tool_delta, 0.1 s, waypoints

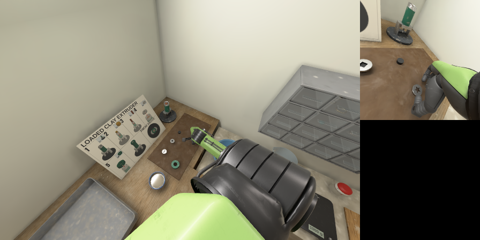R 89 736 422, 0 100 0, 1 0 100, 26, tips 17 19 106, 16 75 108, 6 44 74, -10 41 66. Base. Head -38 52. Camera 754, 0 78 62, 100 0 0

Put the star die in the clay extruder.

R500500508500500498497t500501500i500497500m500499499r500500499 B500500500 E502499
